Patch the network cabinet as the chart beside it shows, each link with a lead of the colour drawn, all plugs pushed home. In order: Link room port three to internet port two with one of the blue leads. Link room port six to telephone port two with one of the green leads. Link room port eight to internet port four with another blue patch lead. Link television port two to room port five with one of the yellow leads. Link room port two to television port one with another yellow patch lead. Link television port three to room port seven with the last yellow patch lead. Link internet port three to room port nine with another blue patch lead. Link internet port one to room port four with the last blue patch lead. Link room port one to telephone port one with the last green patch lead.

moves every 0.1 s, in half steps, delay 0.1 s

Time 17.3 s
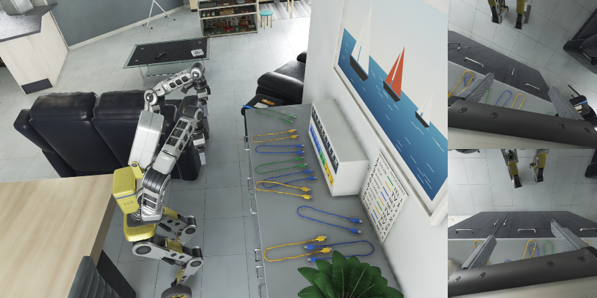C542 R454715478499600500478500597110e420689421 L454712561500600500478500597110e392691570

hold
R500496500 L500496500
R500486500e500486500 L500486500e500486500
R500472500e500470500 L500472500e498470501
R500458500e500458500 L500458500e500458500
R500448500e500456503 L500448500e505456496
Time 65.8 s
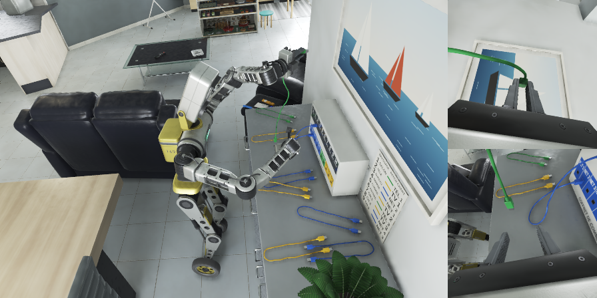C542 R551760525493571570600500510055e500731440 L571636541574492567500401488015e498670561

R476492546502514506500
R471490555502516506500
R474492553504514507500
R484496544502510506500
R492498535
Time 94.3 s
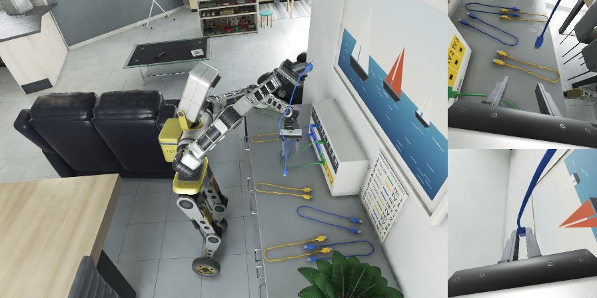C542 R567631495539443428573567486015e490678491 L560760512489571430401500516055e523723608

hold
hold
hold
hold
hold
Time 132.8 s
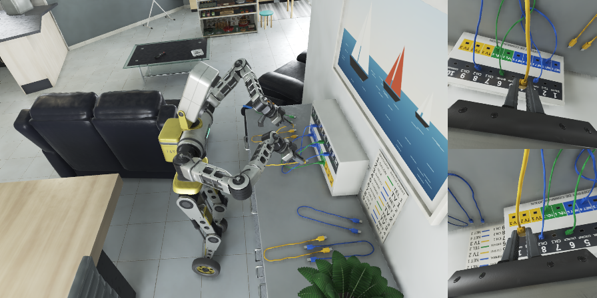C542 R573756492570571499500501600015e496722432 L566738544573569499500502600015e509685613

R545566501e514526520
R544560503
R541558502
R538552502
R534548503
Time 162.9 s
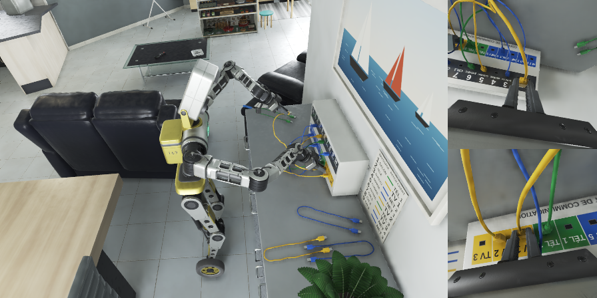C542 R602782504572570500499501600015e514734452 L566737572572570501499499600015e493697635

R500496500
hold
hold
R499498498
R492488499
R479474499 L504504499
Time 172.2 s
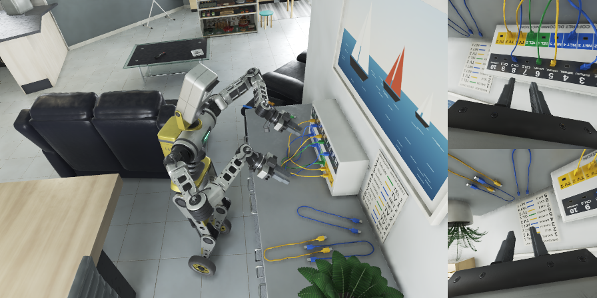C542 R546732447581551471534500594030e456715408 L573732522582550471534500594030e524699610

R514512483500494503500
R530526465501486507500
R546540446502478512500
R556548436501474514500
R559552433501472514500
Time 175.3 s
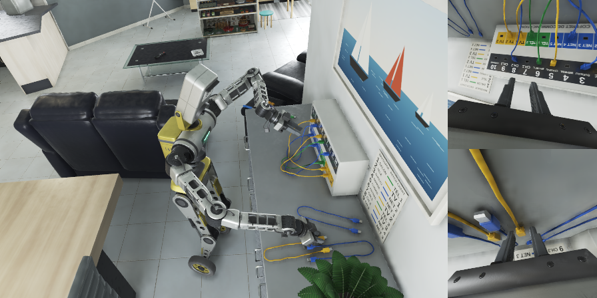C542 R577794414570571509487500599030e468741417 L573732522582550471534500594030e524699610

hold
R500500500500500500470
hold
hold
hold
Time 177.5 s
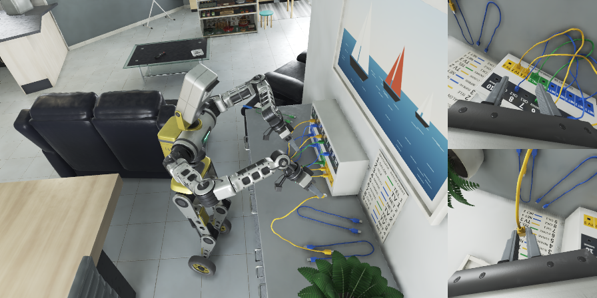C542 R569719420566570472478553582015e466702417 L564743503550583476488534593055e532700588

R489382515463508499500e512432542 L471530443477472548500e510520455
R488384517461510496500e510432546 L471528443479472546500
R487384519458514496500e511436551 L471524443477472545500
R485384520458518493500e512442555 L471526443476472546500
R485382520458520490500e511446561 L473526442477472548500
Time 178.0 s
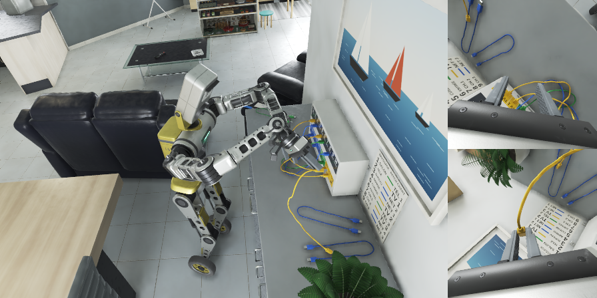C542 R566688425563552443488580559015e469685430 L556751488518592466448538577055e534707577

R484382521460522489500e511450566 L473524442477472548500
R482382522460526489500e513454572 L473522442476472546500
R482382522462528485500e514460577 L473522442476472546500
R482382522462528482500e515468581 L474522441479472546500
R482382522464530478500e520478590 L473520439479474546500
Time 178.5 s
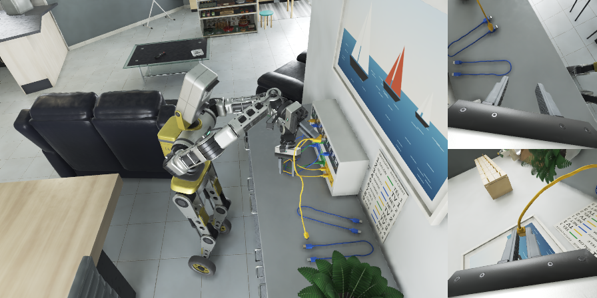C542 R561656431550519416508596527015e473674449 L549757472490585449417521552055e535718569

R481384524465532477500e526490598 L474518441477474545500
R482400522471528480500e528502594 L480516451479476538500
R485424520477520485500e526512582 L485512463486482530500
R492458509487512490500e517514548 L492506478491490518500
Re507506518
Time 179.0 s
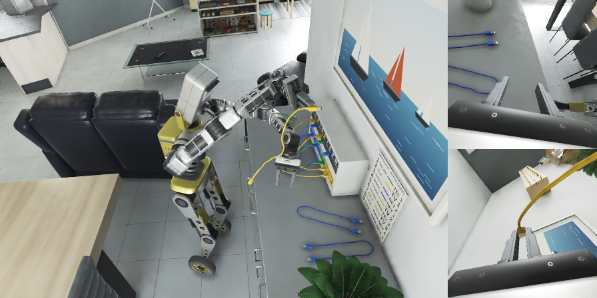C542 R557633436532492405527596501015e479674471 L544760461476571434406500534055e535728565

hold
hold
hold
hold
hold
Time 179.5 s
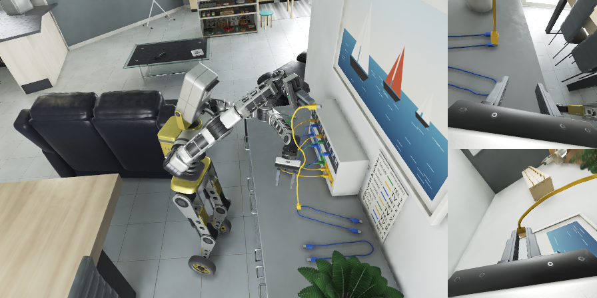C542 R557633436531491405527596500015e479674471 L544760461476571433406500534055e535728566

hold
hold
R500498500
hold
R500500500
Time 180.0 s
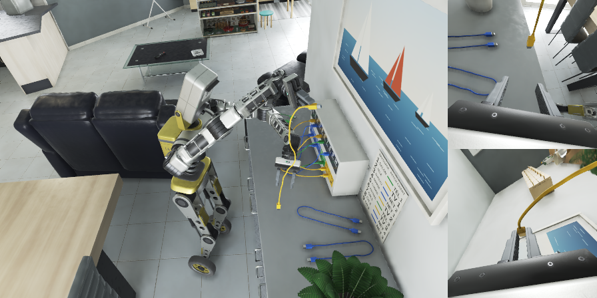C542 R557633435531491405527596500015e480674472 L544760461476571434406500534055e535728566

hold
hold
hold
hold
hold
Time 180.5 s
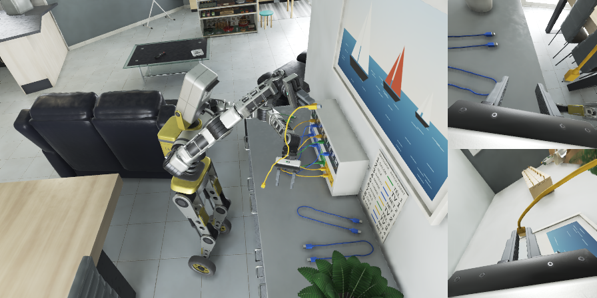C542 R557633435531491405527596500015e480674471 L544760461476571434406500534055e535728566

hold
hold
hold
hold
hold
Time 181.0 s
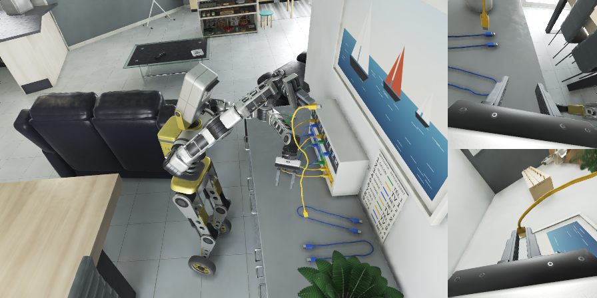C542 R557633435531491405527596500015e480674471 L544760461476571434406500534055e535728566

hold
hold
hold
hold
hold
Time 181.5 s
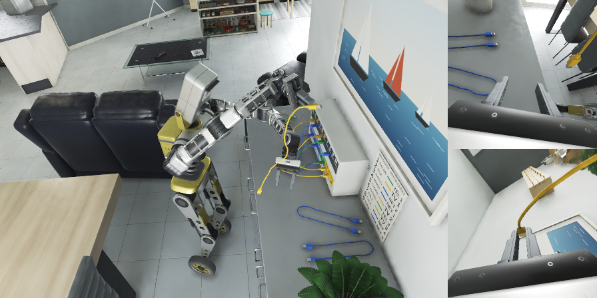C542 R557633435531491405527596500015e480674471 L544760461476571434406500534055e535728566

hold
hold
hold
hold
hold
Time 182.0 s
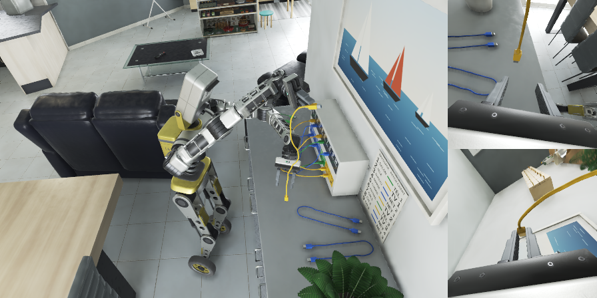C542 R557633435531491405527596500015e480674471 L544760461476571434406500534055e535728566

hold
hold
hold
hold
hold
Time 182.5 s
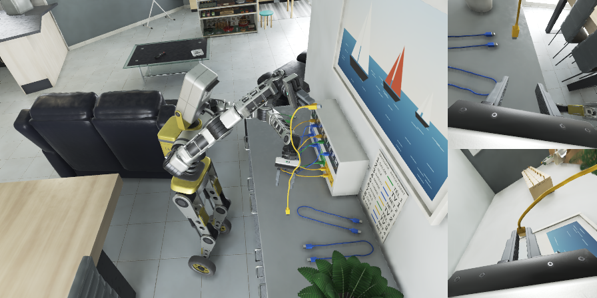C542 R557633435531491405527596500015e480674471 L544760461476571434406500534055e535728566

hold
hold
hold
hold
hold
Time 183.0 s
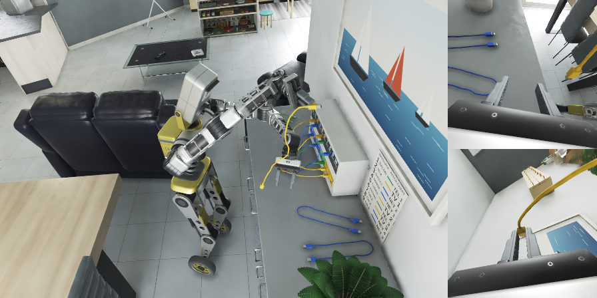C542 R557633435531491405527596500015e480674471 L544760461476571434406500534055e535728566

hold
hold
hold
hold
hold
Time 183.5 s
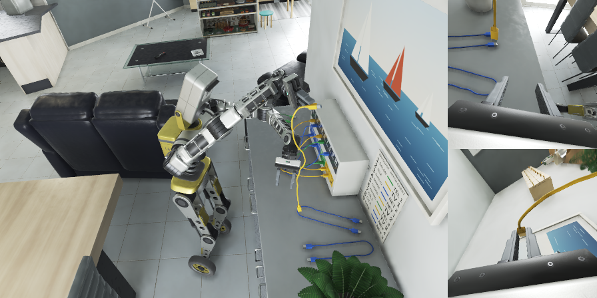C542 R557633435531491405527596500015e480674471 L544760461476571434406500534055e535728566

hold
hold
hold
hold
hold
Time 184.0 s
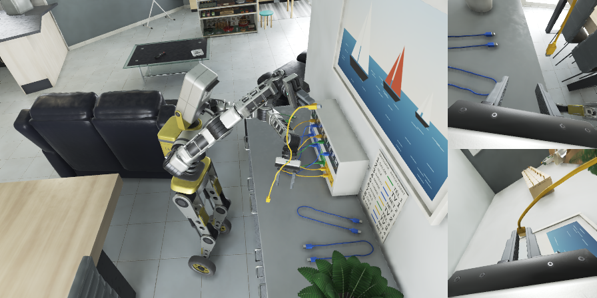C542 R557633435531491405527596500015e480674471 L544760461476571434406500534055e535728566

hold
hold
hold
hold
hold
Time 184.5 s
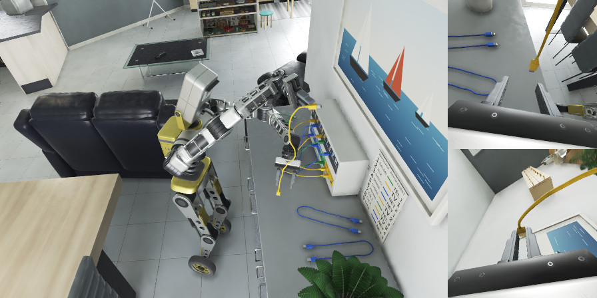C542 R557633435531491405527596500015e480674471 L544760461476571434406500534055e535728566

hold
hold
hold
hold
hold
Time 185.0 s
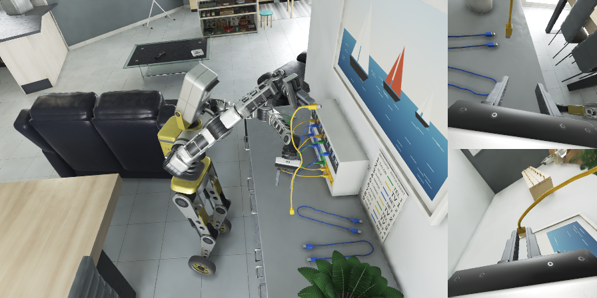C542 R557633435531491405527596500015e480674471 L544760461476571434406500534055e535728566

hold
hold
hold
hold
hold
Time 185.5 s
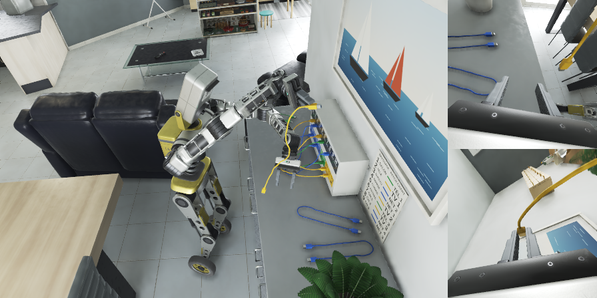C542 R557633435531491405527596500015e480674471 L544760461476571434406500534055e535728566

hold
hold
hold
hold
hold
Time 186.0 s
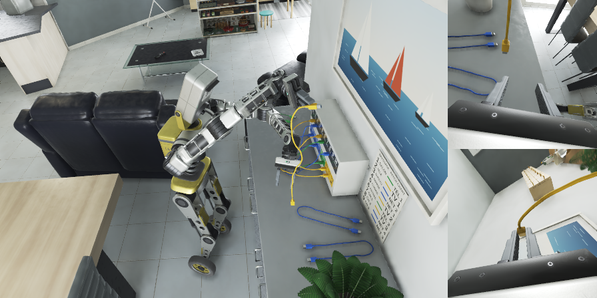C542 R557633435531491405527596500015e480674471 L544760461476571434406500534055e535728566

hold
hold
hold
hold
hold
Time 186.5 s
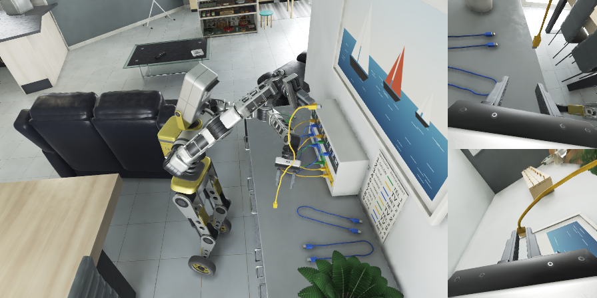C542 R557633435531491405527596500015e480674471 L544760461476571434406500534055e535728566

hold
hold
hold
hold
hold
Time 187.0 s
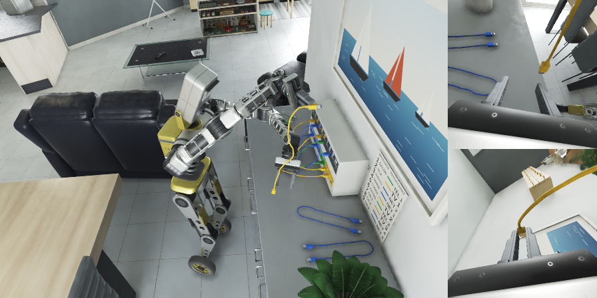C542 R557633435531491405527596500015e480674471 L544760461476571434406500534055e535728566

hold
hold
hold
hold
hold
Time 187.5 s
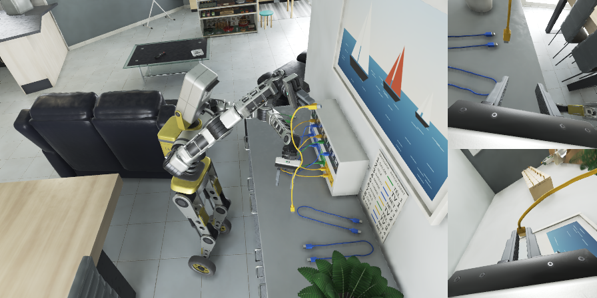C542 R557633435531491405527596500015e480674471 L544760461476571434406500534055e535728566

hold
hold
hold
hold
hold
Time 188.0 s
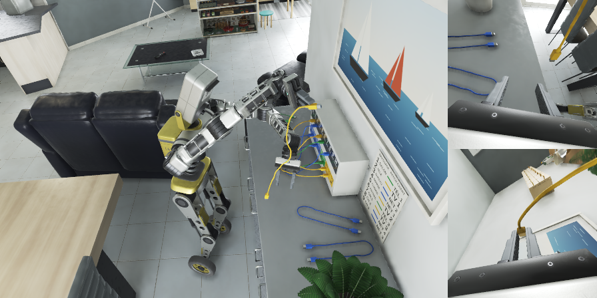C542 R557633435531491405527596500015e480674471 L544760461476571434406500534055e535728566

hold
hold
hold
hold
hold
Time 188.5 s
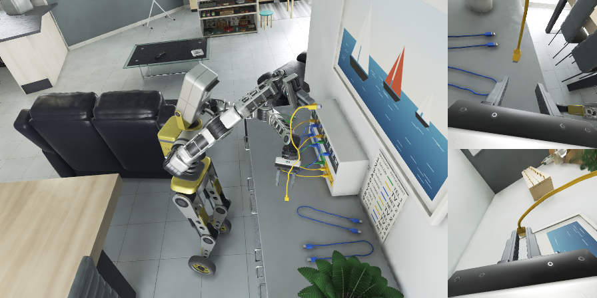C542 R557633435531491405527596500015e480674471 L544760461476571434406500534055e535728566

hold
hold
hold
hold
hold
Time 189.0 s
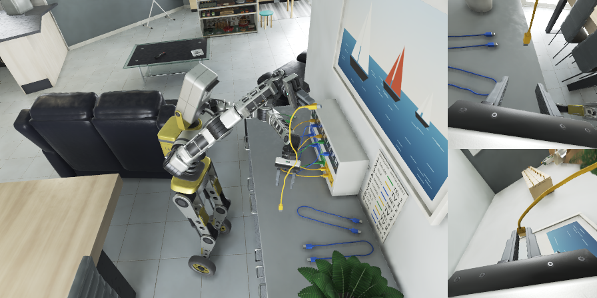C542 R557633435531491405527596500015e480674471 L544760461476571434406500534055e535728566

hold
hold
hold
hold
hold
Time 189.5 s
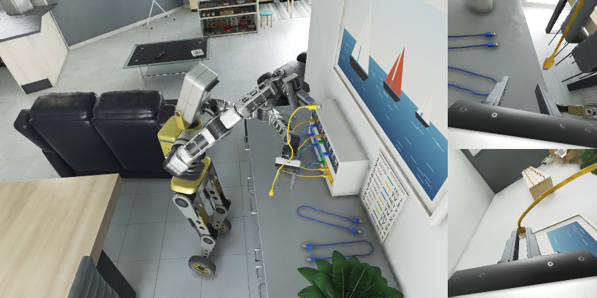C542 R557633435531491405527596500015e480674471 L544760461476571434406500534055e535728566

hold
hold
hold
hold
hold
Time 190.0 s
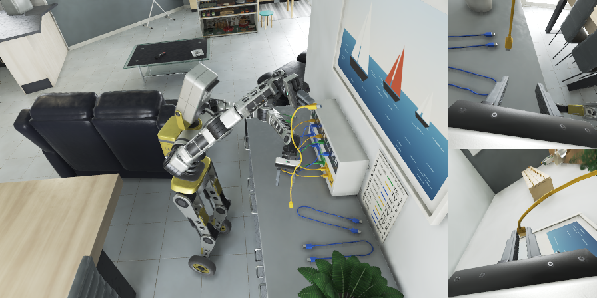C542 R557633435531491405527596500015e480674471 L544760461476571434406500534055e535728566

hold
hold
hold
hold
hold
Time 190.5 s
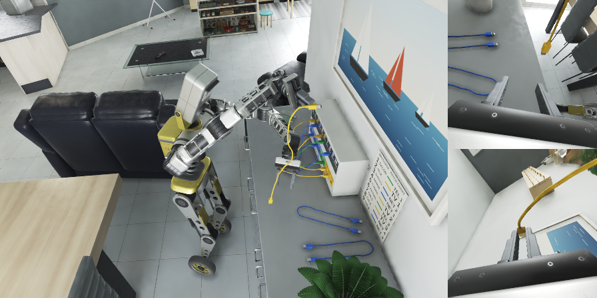C542 R557633435531491405527596500015e480674471 L544760461476571434406500534055e535728566

hold
hold
hold
hold
hold
